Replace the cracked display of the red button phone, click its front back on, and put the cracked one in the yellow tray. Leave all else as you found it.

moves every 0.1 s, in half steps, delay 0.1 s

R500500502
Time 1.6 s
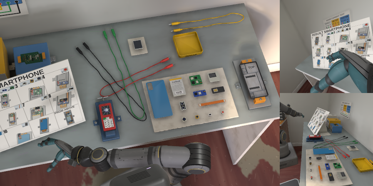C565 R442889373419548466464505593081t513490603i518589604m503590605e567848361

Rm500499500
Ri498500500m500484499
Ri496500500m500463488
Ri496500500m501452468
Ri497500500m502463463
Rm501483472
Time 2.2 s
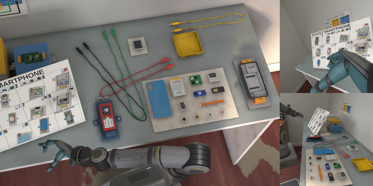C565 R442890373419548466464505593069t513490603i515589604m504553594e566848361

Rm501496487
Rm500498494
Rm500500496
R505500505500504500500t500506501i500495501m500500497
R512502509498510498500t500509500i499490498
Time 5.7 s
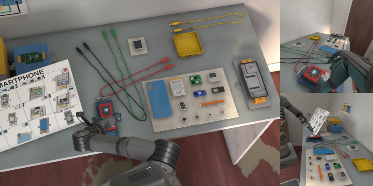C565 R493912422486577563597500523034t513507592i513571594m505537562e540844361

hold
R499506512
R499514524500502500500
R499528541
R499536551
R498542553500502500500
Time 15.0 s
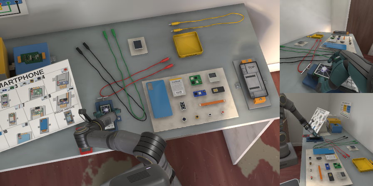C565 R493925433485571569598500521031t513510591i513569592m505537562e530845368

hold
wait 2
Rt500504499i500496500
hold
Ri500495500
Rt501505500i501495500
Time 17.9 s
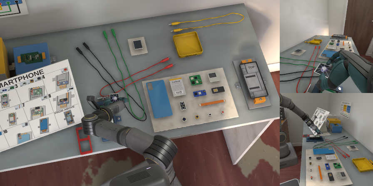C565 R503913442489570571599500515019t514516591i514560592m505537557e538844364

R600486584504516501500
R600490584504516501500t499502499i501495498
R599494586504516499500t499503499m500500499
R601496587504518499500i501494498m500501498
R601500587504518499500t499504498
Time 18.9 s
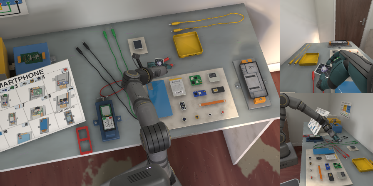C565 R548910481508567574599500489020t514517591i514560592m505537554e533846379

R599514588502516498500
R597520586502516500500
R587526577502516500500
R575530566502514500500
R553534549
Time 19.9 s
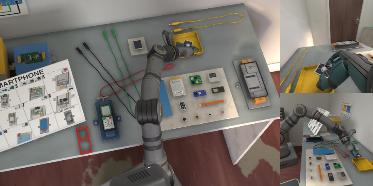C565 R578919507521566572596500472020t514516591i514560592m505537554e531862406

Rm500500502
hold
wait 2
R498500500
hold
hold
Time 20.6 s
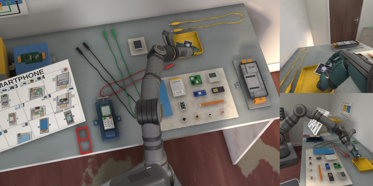C565 R577919507521566572596500472020t513516591i514560592m505537556e531862406

hold
R504506511497500503500
R505516522495500505500
R510532535490502508500
R511542541488502509500
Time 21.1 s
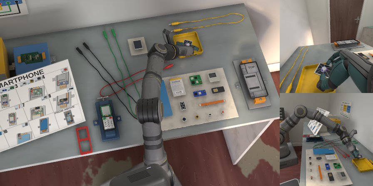C565 R578921509520568571596501472020t513516591i514560592m505537556e532863408

R513548542490500510500
R510548535492500508500
R508544526494500507500t501502499i500495498
R504538517i500496498
R504526511
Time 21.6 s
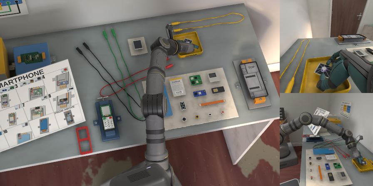C565 R580931517516574565595505471020t514516591i514560592m505537556e536874417

R501518504
hold
hold
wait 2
R500502502
R500504502
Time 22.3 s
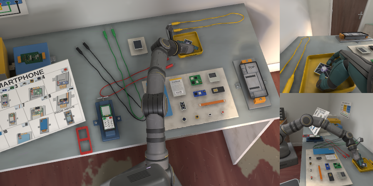C565 R580934517516574565596505471020t514517591i514560592m505537556e537877418

R500506500
hold
hold
hold
hold
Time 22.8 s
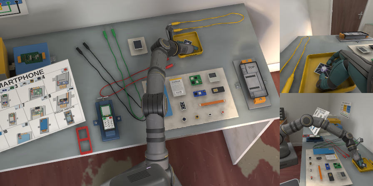C565 R580935517516574565596505471020t514516591i514560592m505537556e537877419

Rt499501499i500497499
Ri500499500
Rt500499500i500501500
Rt500498500i500502500
Rt500497500i500503500
Rt500496500i500504500m500500501
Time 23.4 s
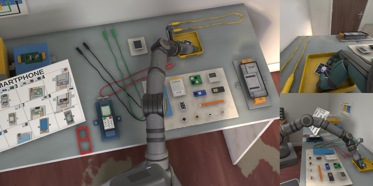C565 R580935517516574565596505471021t514515591i514561592m505537556e537877419

Rt499496500i499506500m500499503
Rm500499504
Rm500500504
Rt499499500m500500503
R500498500t499500500
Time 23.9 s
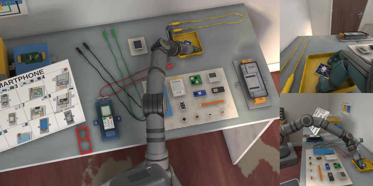C565 R580935517516574565596505471028t513511591i513567592m505537561e537877419

R500492500i500501500
R500482500m500500501
R500464500
R496446499
R484430498502496498500
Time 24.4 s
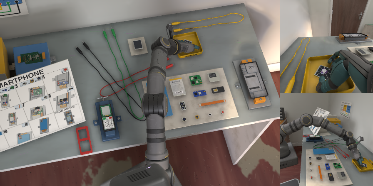C565 R580931517516574565596505471028t512511591i513568592m505536562e537876418

R469422493505492497500e482460471
R445430490510486494500
R423446485514480493500
R402468480516476491500
R386484476516472491500
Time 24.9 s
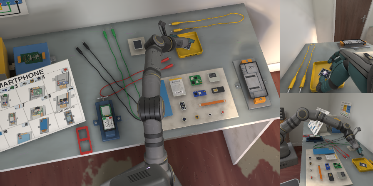C565 R569917515512569571598503480028t512511591i513568592m505536562e533867411

R381494475510468492500
R378500477503466495500
R380504477495466497500
R384510478490466500500
R400518481488468499500
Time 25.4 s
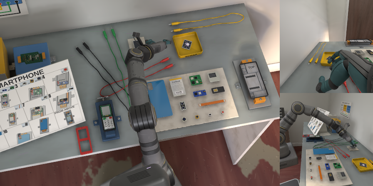C565 R542916510497566575600499505028t512511591i513568592m505536562e525859400

R417528485488474499500
R444536492490482500500
R468536495
R488526499
hold
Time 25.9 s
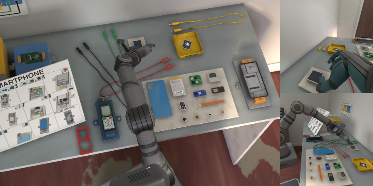C565 R527922507486571569598500520028t512511591i513568592m505536562e523858397

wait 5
R502500500
hold
hold
R500508510e490508506
R498516520
R495528532500498500500
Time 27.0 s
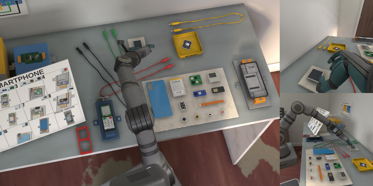C565 R527924507485571569598500520028t512511591i513568592m505536562e522858398

R492534535
R493536531
R495532523
R497524514
R500516508
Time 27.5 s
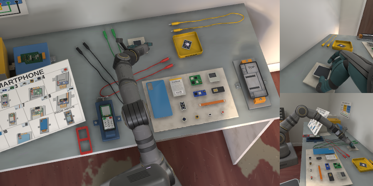C565 R526931514485571569598500521028t512511591i513568592m505536562e520865405

R501508504
hold
hold
hold
Rt501506500i500495500
hold
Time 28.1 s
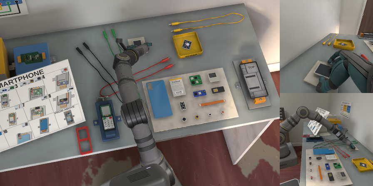C565 R526933515485571569598500521028t512511591i513568592m505536562e519866406

Ri501495500
Ri501495500
Ri501495500
Ri500495500
Rt500498499i500499499
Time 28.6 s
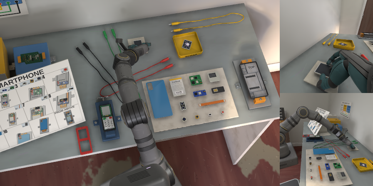C565 R526933515485571569598500521019t513517591i514561592m505536562e519866406

Rt500500499m500500498
Rt500500499m500500497
Rt500503500i500497500
Rm500500497
hold
Rm500500498
Rt500502499
R500496500i501496499
R500488500
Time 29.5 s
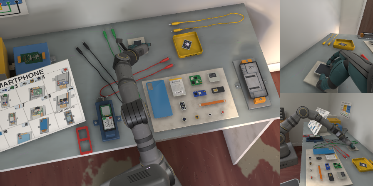C565 R526933515485571569598500521019t514516591i514560592m505537558e519866406

R500470498
R497450493
R492434480502500500500
R481424457
R471428430504500501500
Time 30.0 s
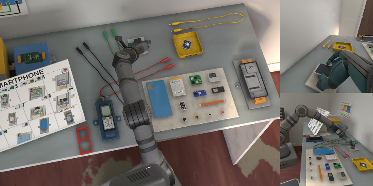C565 R525925513485571569598500521019t514516591i514560592m505537557e521863403

R460442405506500501500
R454462387506500501500
R450478378506500501500
R448488375t500502499i500495498m500500499
R448494375502498500500t500503499m500500498
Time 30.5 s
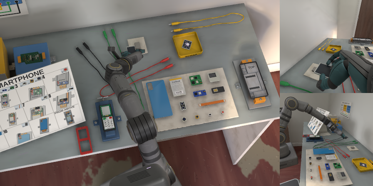C565 R517914493484567572598500522019t514517591i514560592m505537557e525850385

R448498375i501494498
R448502375t500504499m500500498
R448504375496500499500m500501498
R448506375
R449510380494500499500
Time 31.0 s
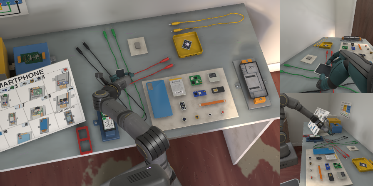C565 R506913465483567573597500523019t514516591i514560592m505537555e532845371

R452514387493500496500
R457520400
R462524414494500499500
R470530432494500499500
R480534452
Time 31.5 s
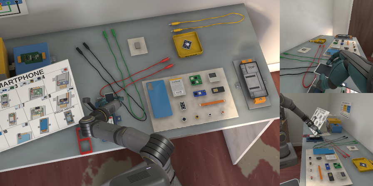C565 R495917438484570570597499523020t514516591i514560592m505538554e535844365

R488532473t499503498i500495498
R494526488t499502499i500496499m500500501
R498518498
Rm500499502
hold
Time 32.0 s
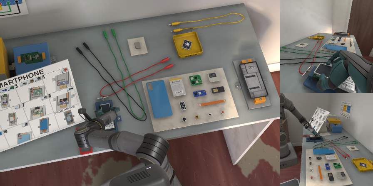C565 R493922433484571569597499523020t513516591i514560592m505538555e532845366

hold
R500504500498502500500
R500508500496502499500
R500510500
R502510502
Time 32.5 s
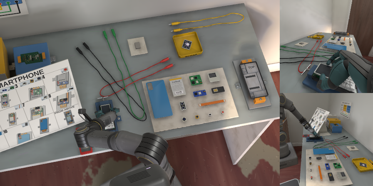C565 R493924433485572568597499522019t513516591i514560592m505537556e531845367

R502508502
R502506502
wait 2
Rt500501499i500497499m500500501
Ri500499500
Rt500499500i500501500m500500499
Rt500498500i500502500m500500499
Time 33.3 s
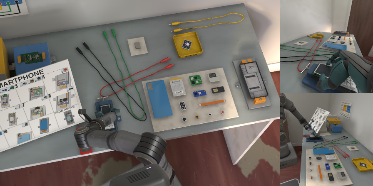C565 R493925433485572568597499522019t513516591i514560592m505537557e530845367

Rt500497500i500503500
Rt499497500i499503500
Rt498495500i499506500m500500502
Rt498497500m500500504
Rm500500505
Rt501500499i500502499m500500504
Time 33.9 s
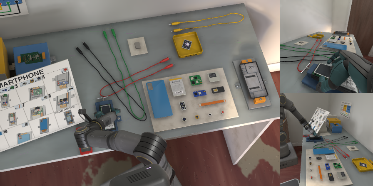C565 R493925433485572568597499522028t512511591i513567592m505536558e530845367

Rm500500503
R500496502
R500490502
R500482500
R502478500
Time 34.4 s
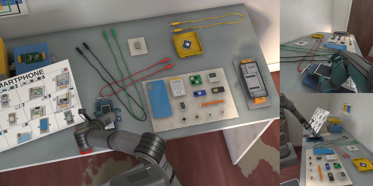C565 R493924433485572568597499522028t513511590i513568591m505536562e530845367

hold
R502492502
hold
hold
hold
R495488493t500496502i500503502
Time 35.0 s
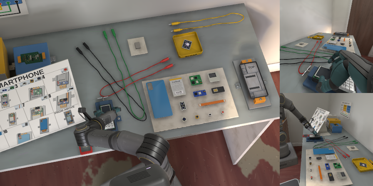C565 R493922433485572568597499522028t513511590i513568591m505536562e532844366

R488476479
R475470457t500496502i500503502
R463474436500502500500
R448484412
R441492398
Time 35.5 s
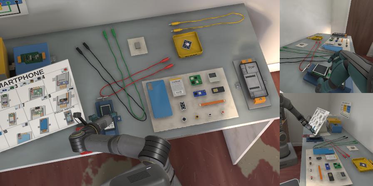C565 R488917424485572568598499522034t513507593i513571594m505536562e533844365

R438502394
R441510398496500501500
R450522415490500500500
R461530436484502498500
R476534462482502496500
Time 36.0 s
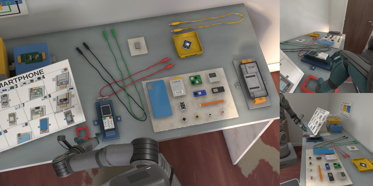C565 R476919402486574566598500521034t513507593i513572594m505536562e525846364

R487530483482500496500
R495518495
R500508500
R500502500498500502500
R502500502
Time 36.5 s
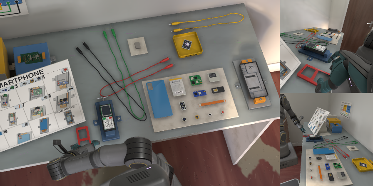C565 R473924398488580559598500521034t513507593i513572594m505536562e520847365

hold
R501500504
R499508512
R496520520
R493534529500498500500e477508503
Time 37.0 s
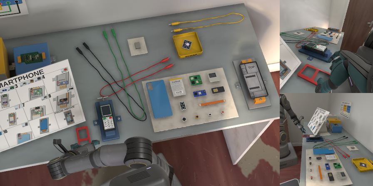C565 R473925399487580559598500521034t513507593i513572594m505536562e520847365

R494542534
R495542530
R497538524
R496528516
R500518510
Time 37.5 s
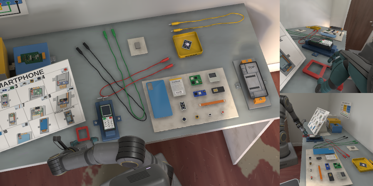C565 R472934405487580559598500522034t513507593i513572594m505536562e515849366

hold
R502502502
hold
hold
Rt500506498i500495498
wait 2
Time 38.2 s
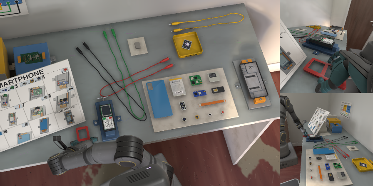C565 R472935406487580559598500522031t513509592i513569593m505536562e513850367

Rt500504499i500497499
hold
Rt500508499i501492498m500500498
Rt501513497i502487496m500500497
Rt501514497i502486496
Rm500500497
Rm500500497
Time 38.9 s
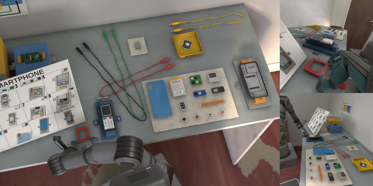C565 R472935406487580559598500522027t514512591i513567592m505536560e513850367

hold
Rm500500497
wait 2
R502492502m500500498
R502482502
R503462503
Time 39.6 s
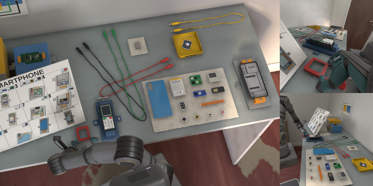C565 R472935406487580559598500522027t514512592i513567592m505537554e513850367

R505444505
R513426513m500501499
R523418524
R542426540
R559444554
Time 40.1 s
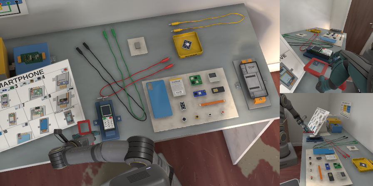C565 R474921408486580558598500522027t514512592i513567592m505537553e522847366

R571468565
R575490568500500500500
R569506565
R559516556
R544524541
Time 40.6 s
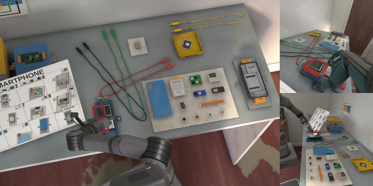C565 R489916422486580558597501522027t514512592i513567592m505538553e535844364

R529530527
R515528514
R507522506
hold
hold
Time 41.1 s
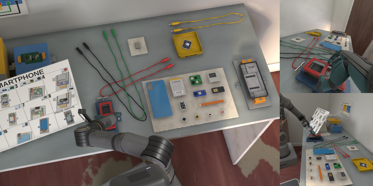C565 R494922427486580559598500522027t514512592i513567592m505538553e535844364

hold
R500500502
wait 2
R500504502498500500500
R500508502
R500512502
R500512502498500500500
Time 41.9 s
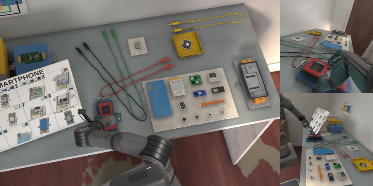C565 R494923427487580558598500522027t514512592i513567592m505538553e535844365

R500512502
R500510502
hold
Rt499513496
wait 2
R500506502t499519494i503480493
R500510502t500520493i504479492
R500514502
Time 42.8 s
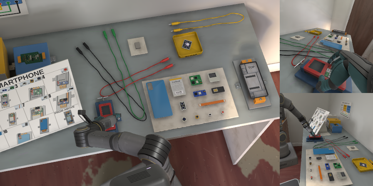C565 R494925427487581557598500522027t514513591i513568592m505538553e533844365

R500518502i503479492
R501522504
R501524504t500520494
R501526504
R501524504
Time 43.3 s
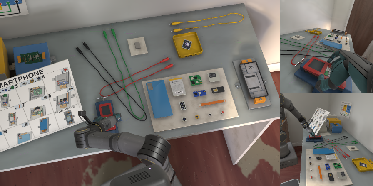C565 R494926426487580558597500523027t516513591i515568591m505537553e532844366

R499526504
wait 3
R499520506
R501512506
R501506506
R499500504
